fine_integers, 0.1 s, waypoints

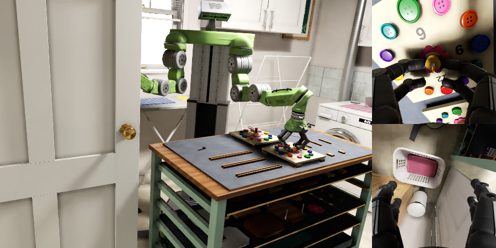R 477 -339 80, 0 0 -100, 49 87 0, 126, tips 18 -74 147, 18 74 147, -18 74 147, -18 -74 147. L 485 507 42, -6 -2 -100, 36 -93 0, 29, tips 19 23 130, 18 -22 130, -18 -21 130, -18 22 131. Base. Camera 1946 340 522, -94 -22 -27, -25 97 6
47695,-33851,7980,7987,30355,-6,12610,1842,-7394,14663,1842,7368,14672,-1842,7368,14672,-1842,-7381,14664,48511,50743,4245,30743,5772,-1054,2881,1868,2260,13005,1842,-2221,13022,-1842,-2138,13006,-1842,2199,13072,0,0,0

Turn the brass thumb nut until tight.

47710,-33854,7976,7887,30398,-12,12610,1842,-7381,14669,1842,7362,14675,-1842,7362,14674,-1842,-7366,14659,49005,50050,4248,27839,13865,-1012,2869,1867,2253,13005,1842,-2210,13030,-1842,-2106,12937,-1842,2163,13001,28,21,-3
